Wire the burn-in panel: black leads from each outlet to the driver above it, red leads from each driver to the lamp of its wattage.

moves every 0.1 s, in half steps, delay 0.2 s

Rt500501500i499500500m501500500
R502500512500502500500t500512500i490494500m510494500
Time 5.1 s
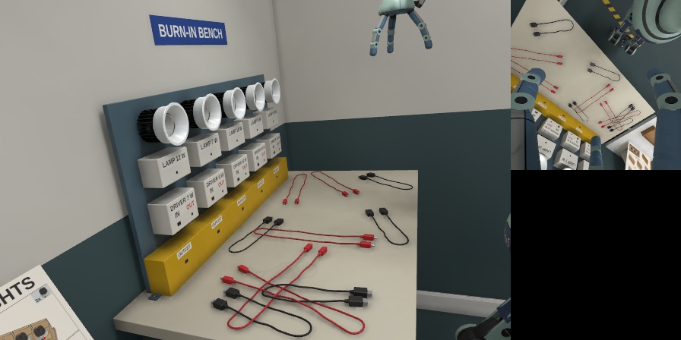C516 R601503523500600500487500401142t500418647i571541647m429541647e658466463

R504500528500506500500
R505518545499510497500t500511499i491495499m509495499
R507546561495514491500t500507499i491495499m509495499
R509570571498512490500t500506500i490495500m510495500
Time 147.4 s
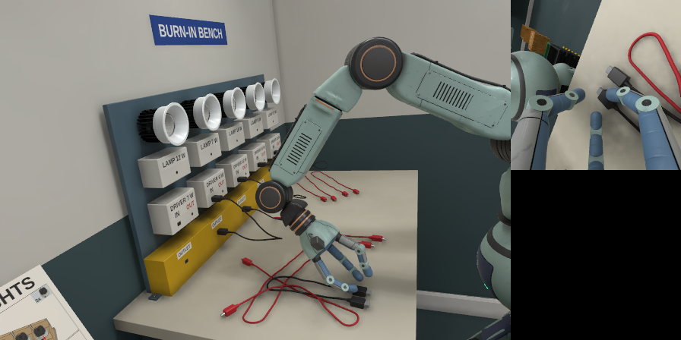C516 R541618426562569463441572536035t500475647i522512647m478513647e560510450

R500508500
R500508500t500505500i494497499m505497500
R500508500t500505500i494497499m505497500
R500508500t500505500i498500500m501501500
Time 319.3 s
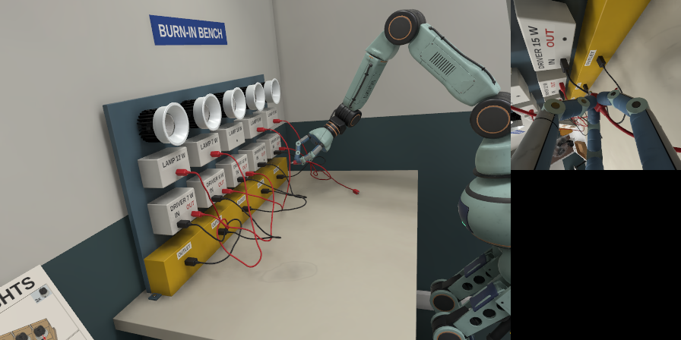C516 R529589579418552477557572461005t500493643i511504645m488503645e620488557

R445496522476534505500
R449500518485522505500
R461502510494510504500t500509495m532491476
R474502506
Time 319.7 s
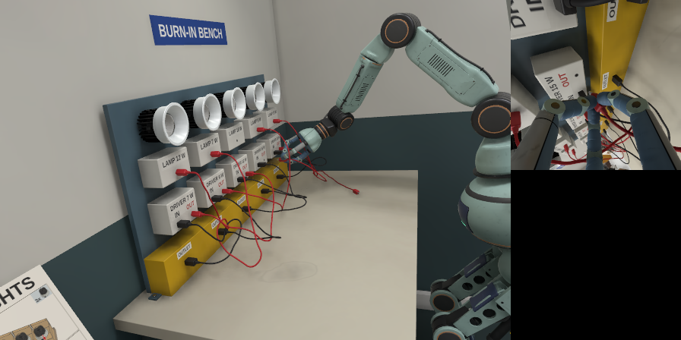C516 R517588585412547492539562432005t500493643i511504645m488504645e616490556

R486502503
Rt500508496
hold
hold
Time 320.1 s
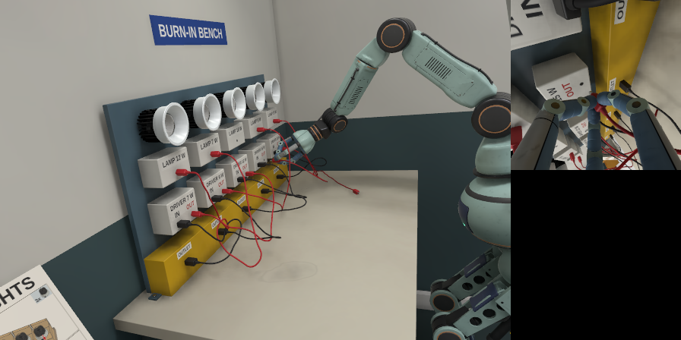C516 R512588586411546494536561430005t500493643i511504645m488504645e613493556

R495498502i468491476
R487496505502500501500t500508496
R484498506
R484498506
R487498505t500507497
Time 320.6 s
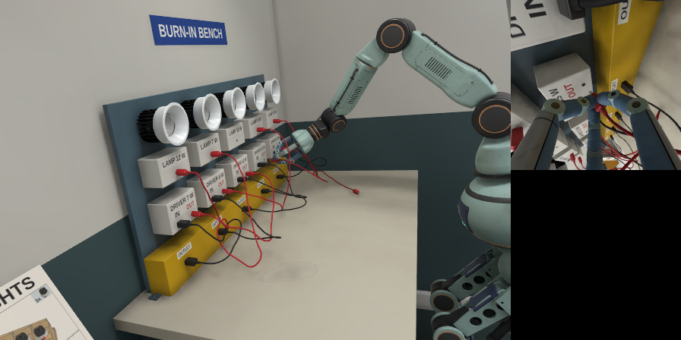C516 R511588587411546494536562430005t500493644i511504645m488504645e613494556

R488500503
R488498503
R490498504m533492475
R491500505
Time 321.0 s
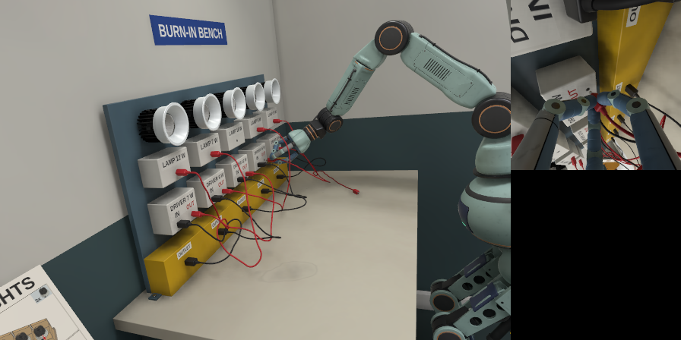C516 R507587588411546495536562430005t500493644i511504645m488504645e611495557

R490500504t500506497i468491475
R485502505
R483502504
R482502506t500504498
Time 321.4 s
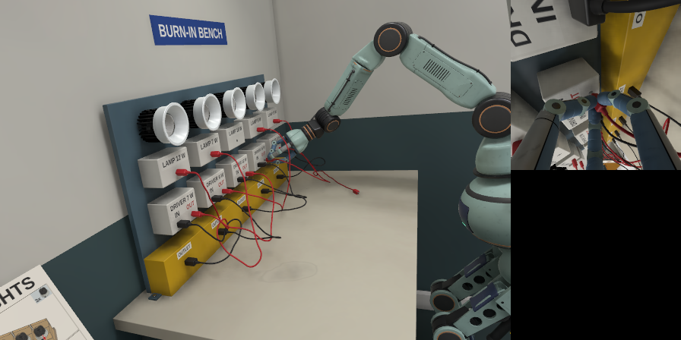C516 R506587589411546495536562430005t500493644i511504645m488504645e611496557

R480504507
R481504505t500503499
hold
Rt500514490i473485480m527486480
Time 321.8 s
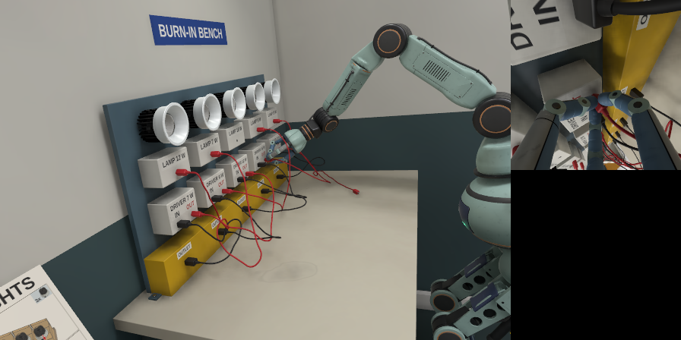C516 R504587590411546494536562430005t500494643i511506645m488505645e610497558

hold
hold
Ri473486480
Rt500513492
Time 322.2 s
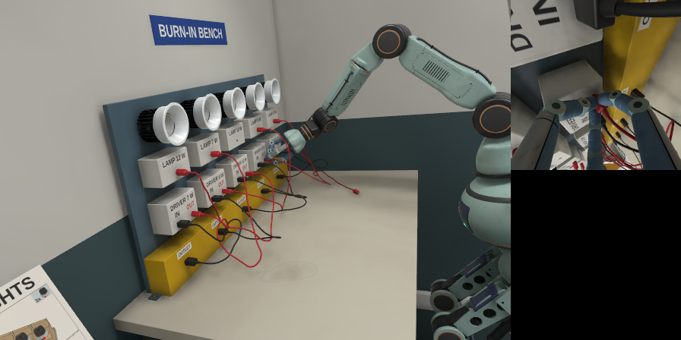C516 R504587590411546494536562430005t500495642i511505645m488505645e610497558

hold
R494502500
R501502498
R505500498t500507496i485493491m515493491
R503500497500498500500t500501499i499500500m500501500
R503500499t500499499i501502500m499502500
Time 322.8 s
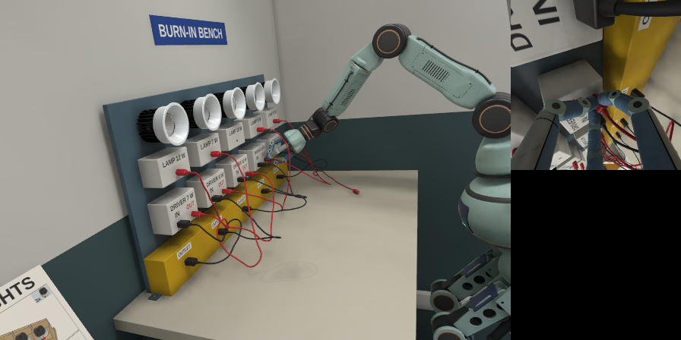C516 R504587589411546495536562430004t500495642i512504645m488504645e610497558

hold
R504500500
R510498498t500498500i501502500m498502500
R516494498t500489503i505505501m495505501
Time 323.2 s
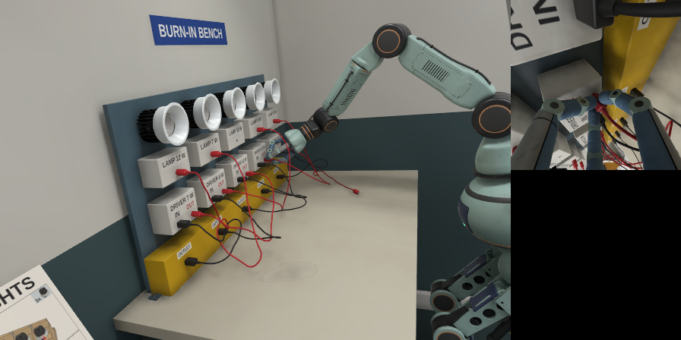C516 R504587589411546494537562431009t500493642i514506645m486505645e610497558

R525492498t500488504i507506501m494506501
R534488497t500489503i504504501m497504501
R545484497t500494502
R556480491t500496501
